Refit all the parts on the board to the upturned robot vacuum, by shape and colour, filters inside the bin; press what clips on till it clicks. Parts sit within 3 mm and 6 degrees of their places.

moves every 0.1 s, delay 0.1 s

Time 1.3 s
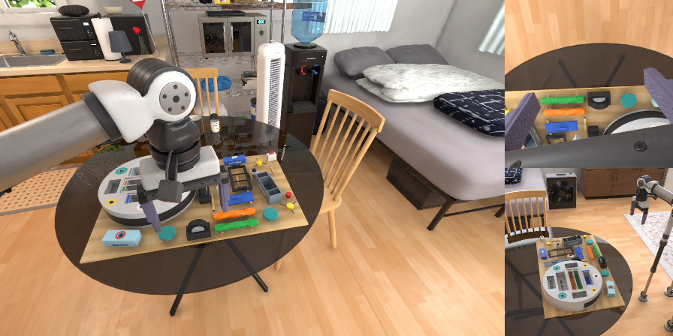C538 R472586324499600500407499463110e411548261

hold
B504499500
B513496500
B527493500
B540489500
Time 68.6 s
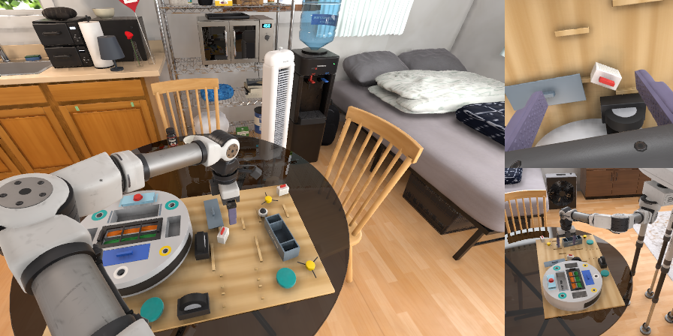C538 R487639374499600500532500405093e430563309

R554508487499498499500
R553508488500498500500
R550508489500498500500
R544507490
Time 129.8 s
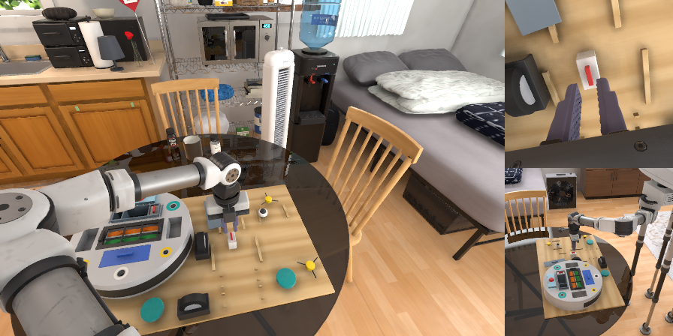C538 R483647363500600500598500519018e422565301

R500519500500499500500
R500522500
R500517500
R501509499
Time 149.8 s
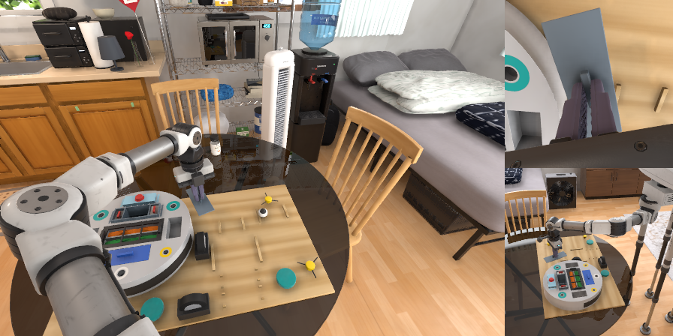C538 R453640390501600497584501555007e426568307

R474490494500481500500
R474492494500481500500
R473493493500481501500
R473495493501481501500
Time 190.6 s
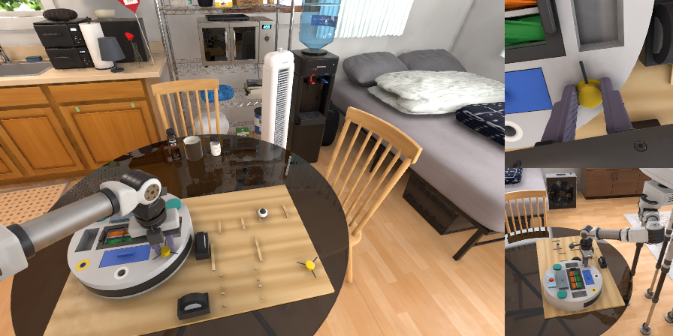C538 R440646346500600500596500527025e406566266

hold
hold
R500509499
R500502499500500499510
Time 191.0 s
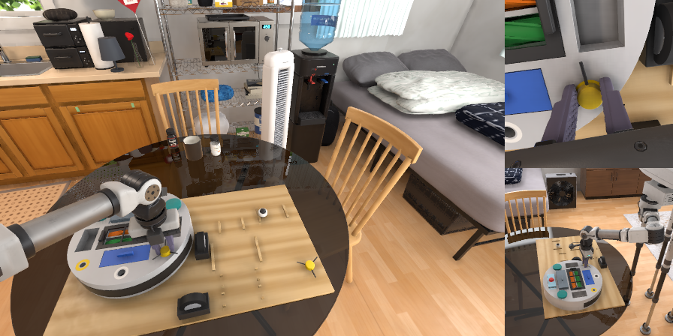C538 R440646346500600500596500527024e406565266

R500500499
hold
hold
hold
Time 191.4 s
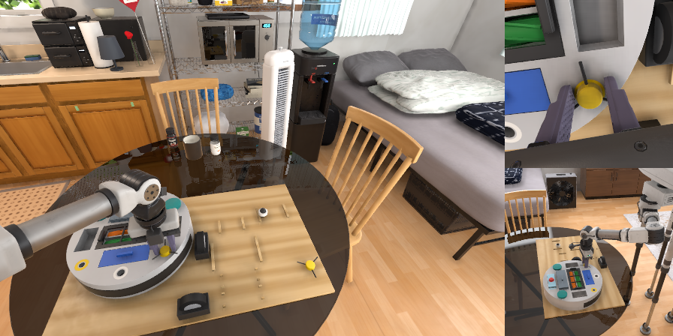C538 R440646345500600500596500527034e406565265

hold
hold
hold
hold
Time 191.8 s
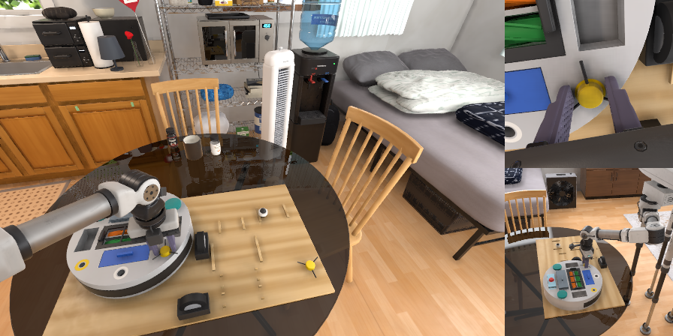C538 R440646345500600500596500528034e406565265

hold
hold
hold
hold
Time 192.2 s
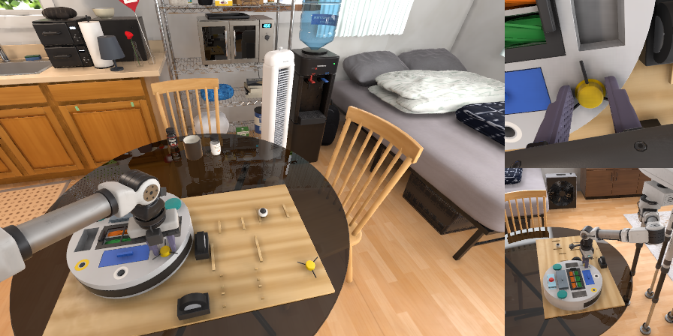C538 R440646345500600500596500528034e406565265

hold
hold
hold
hold
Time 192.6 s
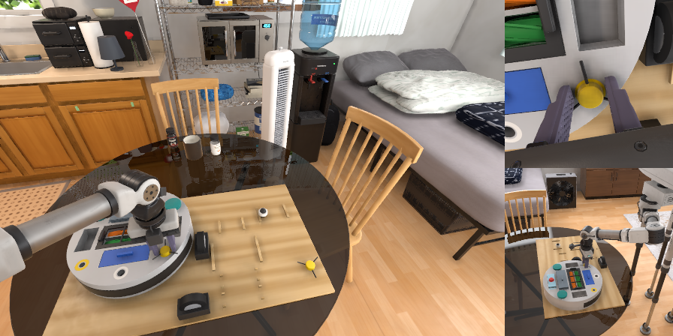C538 R440646345500600500596500528034e406565265

hold
hold
hold
hold
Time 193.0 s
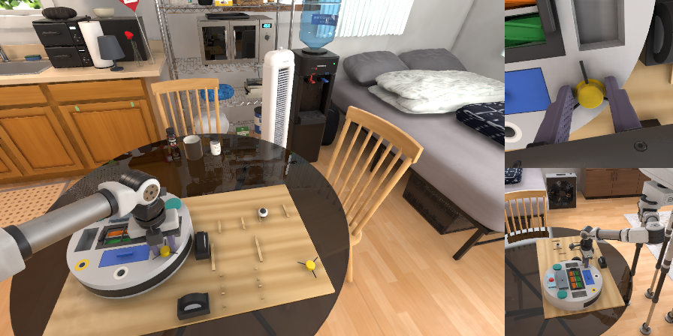C538 R440646345500600500596500528034e406565265

hold
hold
R500490500
R502479500500501500500
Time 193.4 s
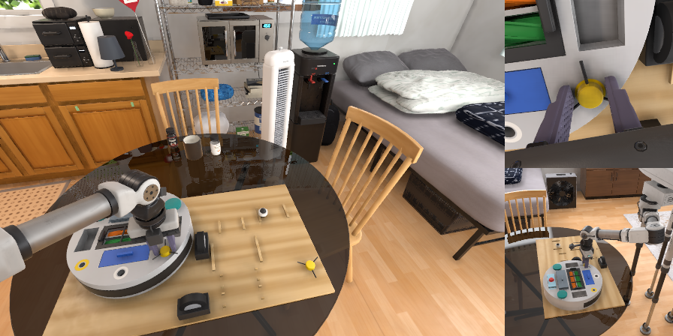C538 R440645345500600500596500528034e406564264

R510475499500503500500
R521478499500506500500
R536484499500511500500
R548490500500515500500
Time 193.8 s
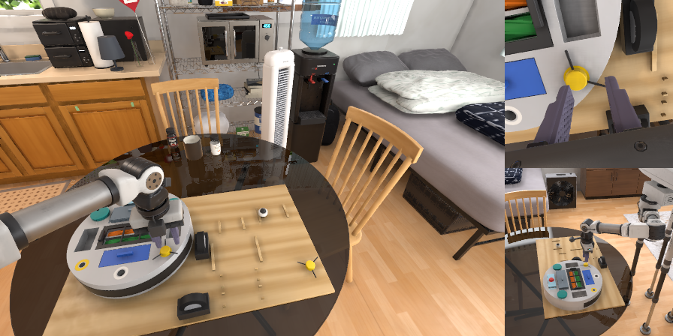C538 R448635345500600500598500519034e408559266

R555497499499517500500e507500529
R558501499499518500500
R559505498500518500500
R559508498500518500500
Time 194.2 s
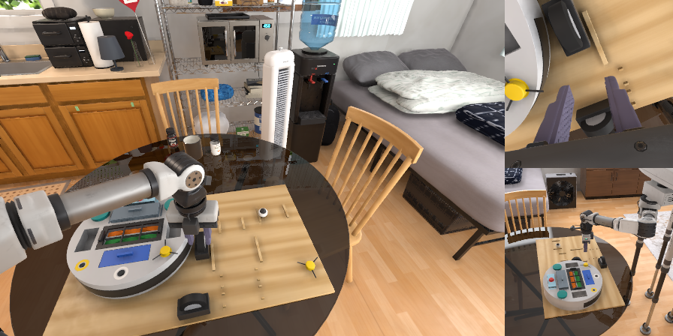C538 R472635344500600500600500494034e412559280

R558509499500517499500
R557510499500517499500
R557511499500517500500
R558512498500518500500
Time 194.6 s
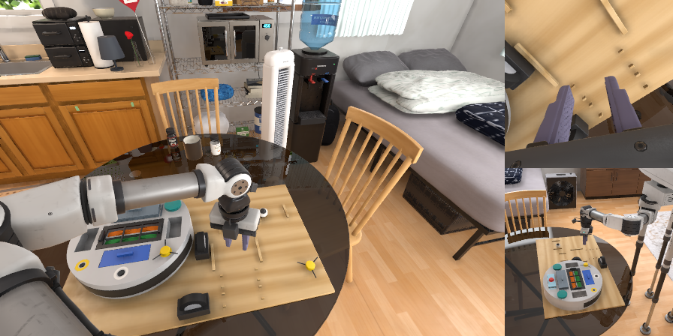C538 R495640344500600499595500470034e421561298

R558513499500518500500
R557513499500518499500
R557513499500517499500
R556513498500517499500
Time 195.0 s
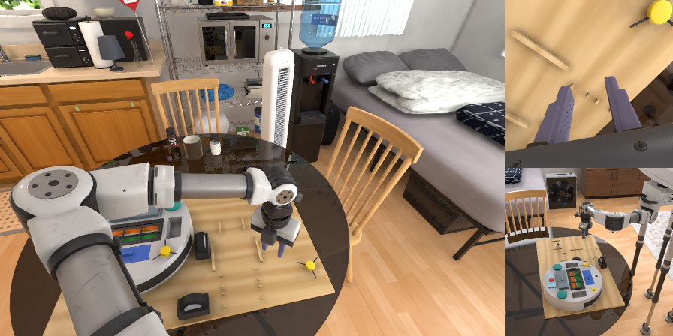C538 R522646343500600499583500444034e436565316

R553513498500516500500
R546512499501514500500
R535511499501510500500
R524509500500507499500
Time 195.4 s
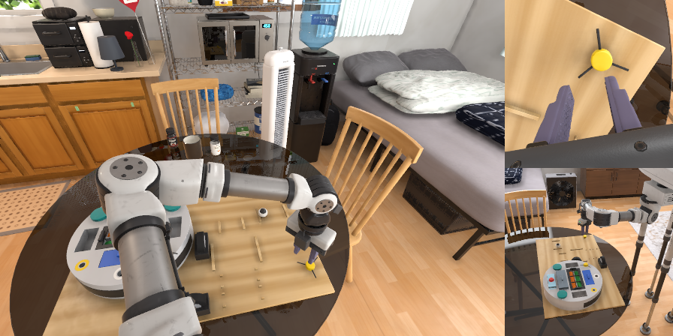C538 R538650343499600500572500431034e452570327

R512505501500504499500
hold
hold
hold
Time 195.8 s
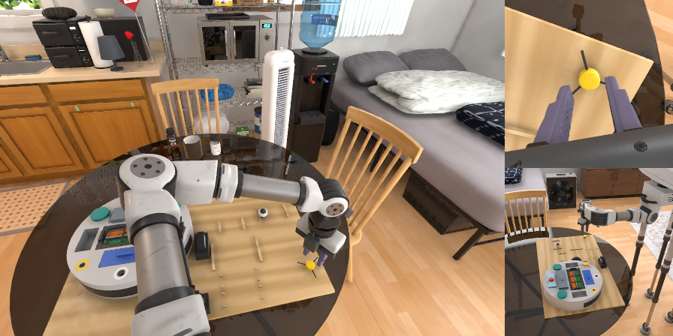C538 R541651343500600500569500428034e455571329

hold
hold
R500511500
R500521500
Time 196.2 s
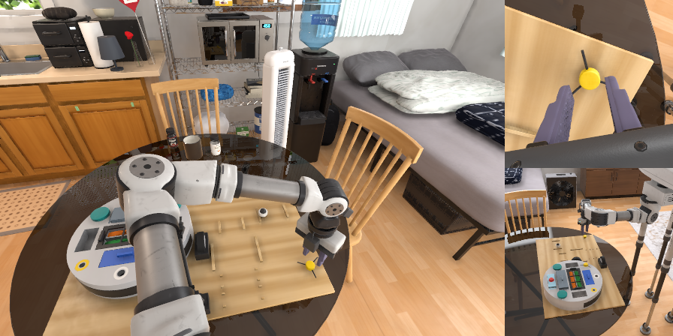C538 R541654343500600500570500428034e455571329

R500523500
R500517501
R500509500
hold
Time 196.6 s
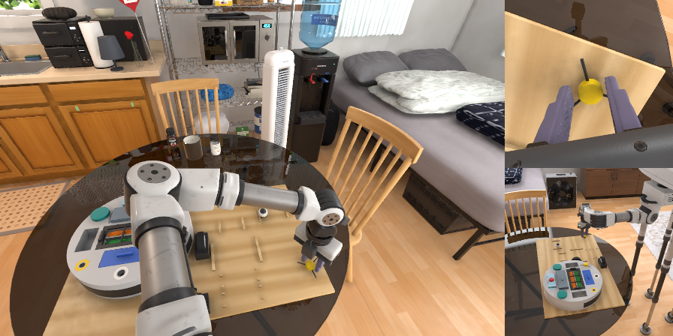C538 R541660343500600500570500428034e456575330

hold
R500500500500500500466
hold
hold
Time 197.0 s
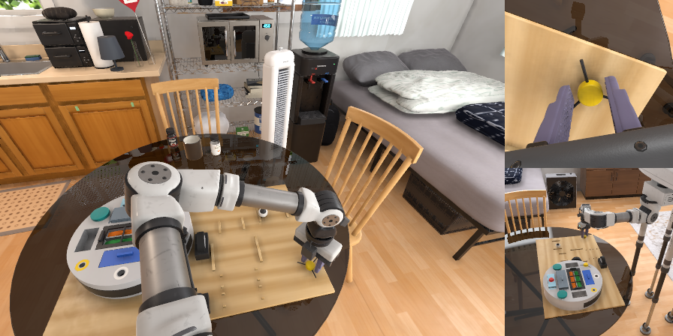C538 R541660343500600500570500428034e456575330

hold
hold
hold
hold
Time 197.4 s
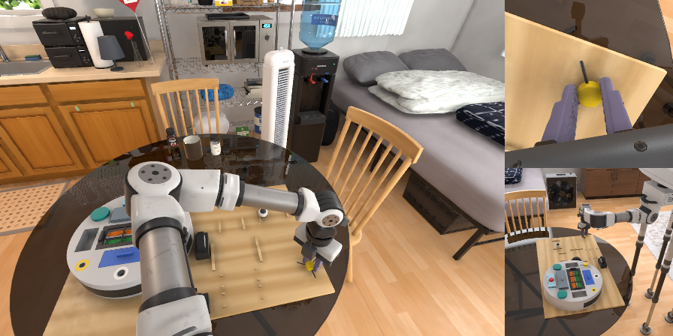C538 R541660343500600500570500428024e456575330

hold
hold
hold
hold
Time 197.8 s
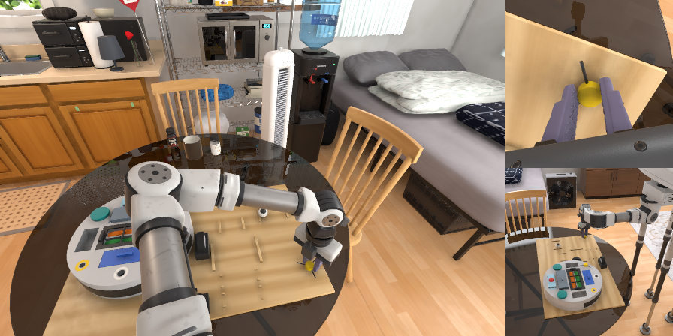C538 R541660343500600500570500428024e456575330

hold
R494493499
R487486499
R473482499e474491485
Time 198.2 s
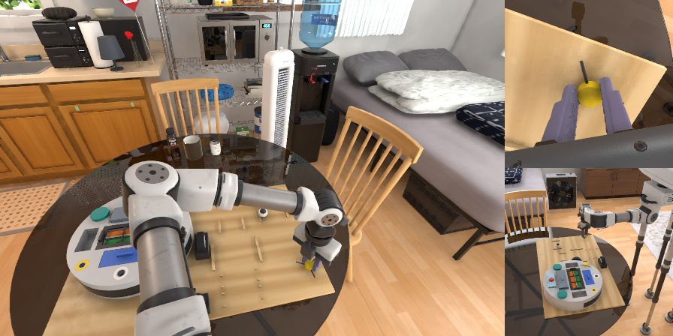C538 R539657343500600500570500428024e453574328

R462483498
R452484498
R448485498
R445487498
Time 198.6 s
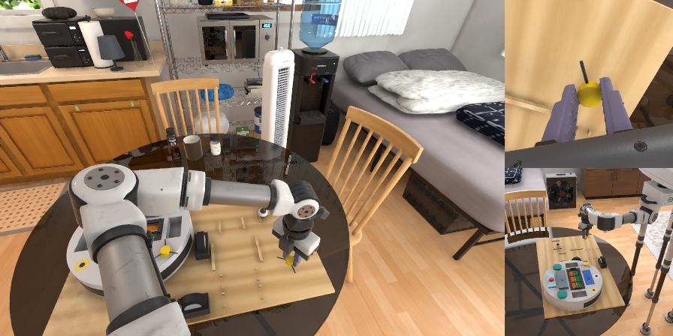C538 R521650342500600500570500428024e437569317

R445488497
R445489497
R444489498
R444490497
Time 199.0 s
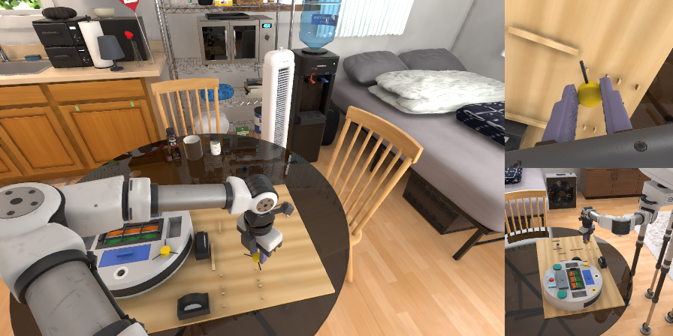C538 R498646341500600500570499428024e421564299

R444491497
R444491498
R444491498
R444492498
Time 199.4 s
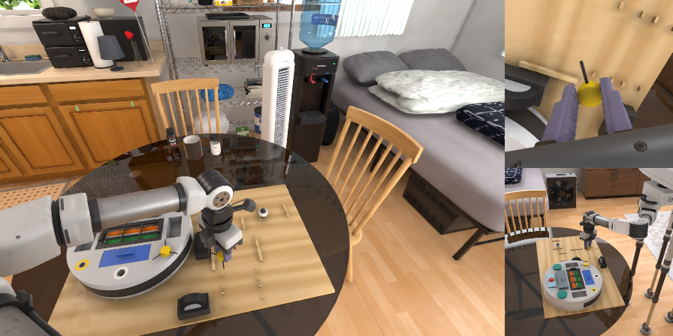C538 R475642340501600499570499428024e411562279

R444492497
R444492497
R444492497
R444493498
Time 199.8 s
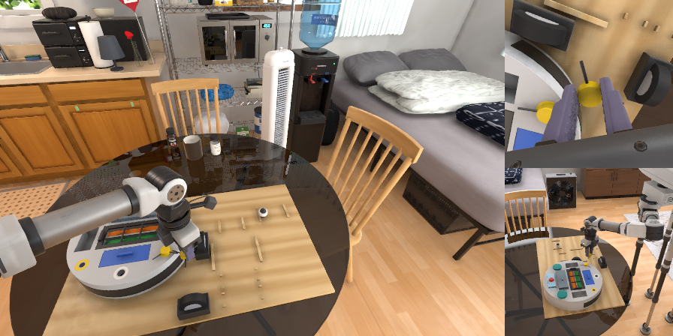C538 R451639339501600499570499428024e407561263

R444494498
R444495497
R444495497
R444496497
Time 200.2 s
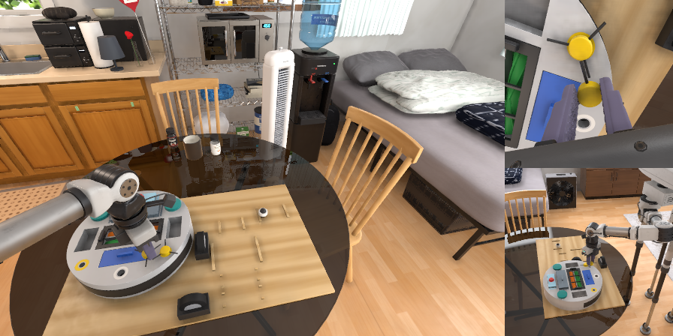C538 R428636337501600499570499428024e405562252

R444497497
R443499497
R444501498
R449504498
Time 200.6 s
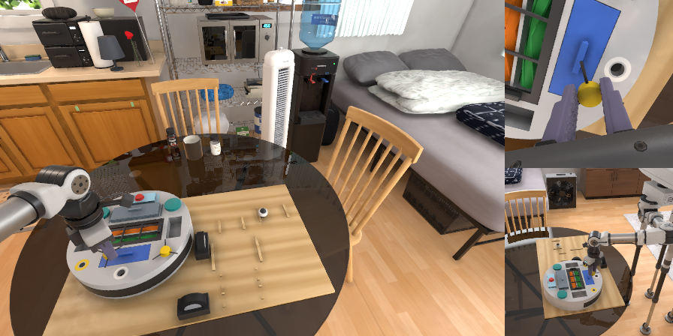C538 R402636336501600499570498428024e405565248

R456507498
R468510498
R479511499
R490507500
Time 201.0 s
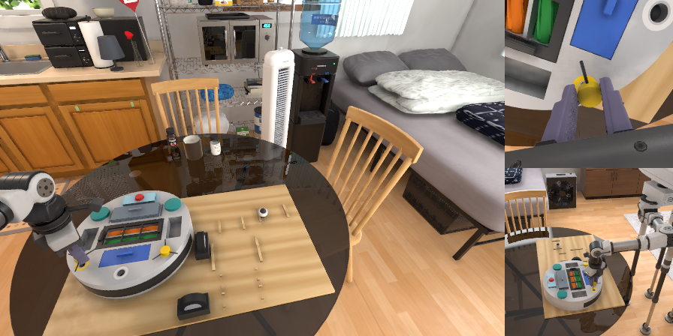C538 R390640335501600499570499428024e404568248

hold
R500500500
hold
hold
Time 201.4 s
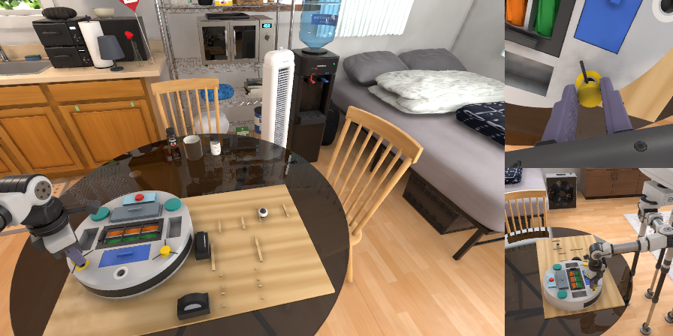C538 R390640335501600499570499428024e404569248

hold
hold
R500502500
R500505500
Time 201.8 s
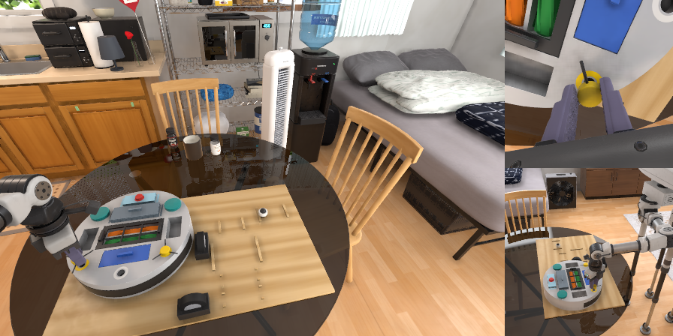C538 R390640335501600499570499428024e404569248

R500508500
R500509500
R500510500
R500511500
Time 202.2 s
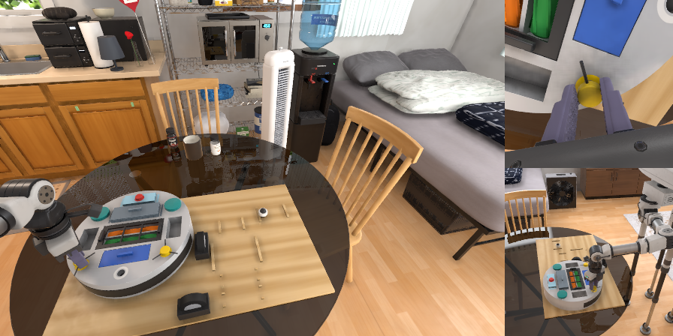C538 R390644335501600499570499428024e404570248

R500512500
R500513500
R500518500
R500522500
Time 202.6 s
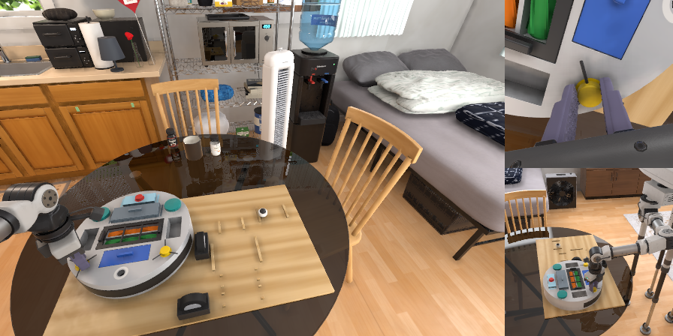C538 R389645336500600499570500428024e403572249

hold
R500521500500500499500
hold
hold
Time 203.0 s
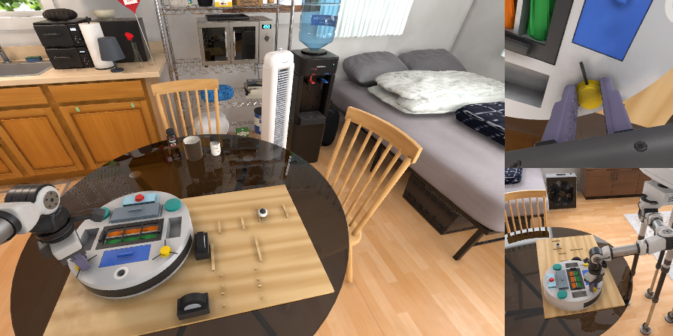C538 R389646336500600499570500428024e403572250

hold
R500510500
R500502500500500499510
R500500500
